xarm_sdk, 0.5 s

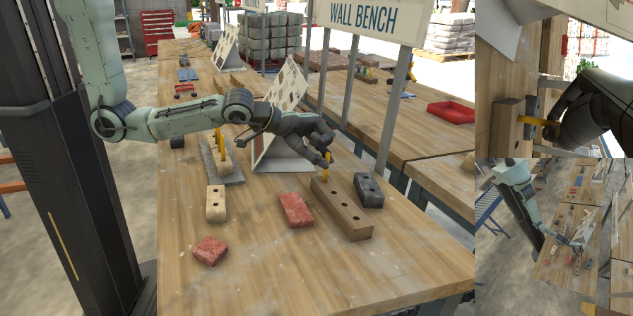R 619 -3 966, 69 -39 -61, 54 84 8, 0, tips 19 40 149, 22 67 150, 8 52 87, -13 49 77. Base. Camera 512 -701 1359, -15 86 -49, 99 15 -4
arm.set_servo_cartesian([618.7, -2.7, 966.1, 172.7, 52.0, 141.5])
arm.set_gripper_position(2)
arm.move_thumb(19.5, 40.5, 148.9)
arm.move_index(21.8, 67.5, 150.3)
arm.move_middle(7.7, 52.2, 86.6)
arm.move_ring(-13.2, 48.5, 76.8)
base.move(0.0, 0.0, 0.0)

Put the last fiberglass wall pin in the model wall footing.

arm.set_servo_cartesian([618.7, -2.7, 987.1, 172.7, 52.0, 141.5])
arm.set_gripper_position(0)
arm.move_thumb(20.1, 44.3, 148.0)
arm.move_index(22.4, 63.6, 149.1)
arm.move_middle(7.8, 52.3, 82.0)
arm.move_ring(-13.2, 49.6, 73.8)
